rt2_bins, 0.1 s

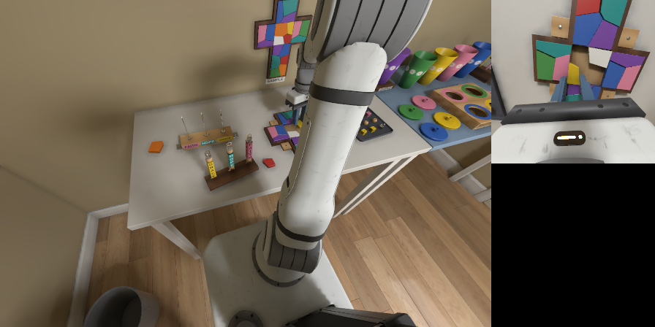R 450 -230 30, -11 -2 -99, -19 98 0, 25. Camera -8 128 527, 54 -18 -82, -31 -95 0

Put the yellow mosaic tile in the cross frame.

0 128 128 128 128 128 128 163
